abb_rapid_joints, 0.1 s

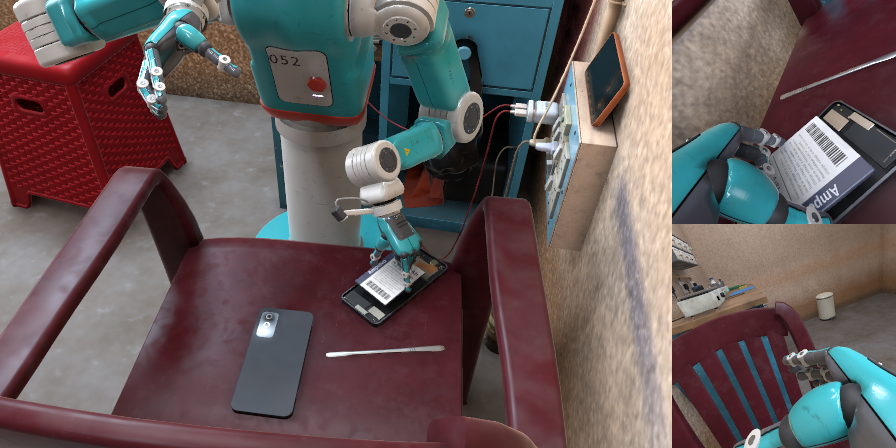R joints 113 30 -65 122 -143 90 -33, 445 7 825, 57 74 -36, 78 -62 -3, 63, tips 10 -8 81, 14 69 82, 3 70 83, -8 70 80, -19 69 68. L joints -4 23 -19 132 -24 -88 86, 293 179 450, 17 -11 -98, -55 -83 0, 41, tips 9 4 82, 10 -65 83, 4 -29 45, -7 -27 40, -14 -26 37. Torso joints 18. Camera 904 251 1110, -72 -18 -68, -23 97 -1
T_ROB_R: MoveAbsJ [112.9,29.6,-64.8,122.1,-143.1,90.5,-33.5], vmax, fine, tool0;
T_ROB_R: g_MoveTo 63.4;
T_ROB_R: Set_thumb [9.8,-7.6,81.3];
T_ROB_R: Set_index [13.9,69.4,82.1];
T_ROB_R: Set_middle [2.6,69.8,82.7];
T_ROB_R: Set_ring [-8.3,70.1,80.3];
T_ROB_R: Set_little [-18.6,68.6,67.6];
T_ROB_L: MoveAbsJ [-3.8,22.6,-18.8,131.8,-24.0,-87.7,86.3], vmax, fine, tool0;
T_ROB_L: g_MoveTo 41.1;
T_ROB_L: Set_thumb [9.4,4.0,81.9];
T_ROB_L: Set_index [10.3,-65.2,83.1];
T_ROB_L: Set_middle [3.7,-28.9,45.4];
T_ROB_L: Set_ring [-6.6,-26.6,40.4];
T_ROB_L: Set_little [-14.1,-25.9,37.0];
Set_torso [18.1];

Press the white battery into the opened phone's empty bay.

T_ROB_L: MoveAbsJ [-3.5,22.4,-19.0,131.5,-24.1,-87.6,86.4], vmax, fine, tool0;
T_ROB_L: g_MoveTo 26.0;
T_ROB_L: Set_thumb [10.6,-0.1,82.8];
T_ROB_L: Set_index [10.3,-61.4,83.9];
T_ROB_L: Set_middle [3.7,-28.9,45.8];
T_ROB_L: Set_ring [-6.6,-26.7,40.2];
T_ROB_L: Set_little [-13.8,-25.9,37.0];
